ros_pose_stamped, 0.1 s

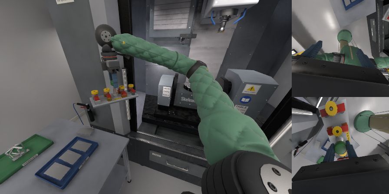R 623 -191 581, -1 0 -100, -100 0 1, 34. L 420 262 870, 0 0 -100, 0 -100 0, 110. Base. Head -35 28. Camera 138 -52 765, 72 -51 -48, -57 -82 0
right_pose: {position: {x: 0.6229, y: -0.1913, z: 0.5815}, orientation: {x: 0.707, y: -0.708, z: -0.002, w: 0.003}}
right_gripper: {position: 0.0342}
left_pose: {position: {x: 0.4197, y: 0.2622, z: 0.8696}, orientation: {x: 1.000, y: 0.000, z: 0.000, w: 0.002}}
left_gripper: {position: 0.1100}
base: {forward: 0.0000, left: 0.0000, turn_left: 0.000}
head: {pan: -0.610, tilt: 0.489}

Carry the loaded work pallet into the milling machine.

right_pose: {position: {x: 0.6232, y: -0.1915, z: 0.5869}, orientation: {x: 0.707, y: -0.708, z: -0.002, w: 0.002}}
right_gripper: {position: 0.0012}
left_pose: {position: {x: 0.4201, y: 0.2621, z: 0.8695}, orientation: {x: 1.000, y: 0.000, z: 0.001, w: 0.002}}
base: {forward: 0.0012, left: -0.0009, turn_left: -0.004}
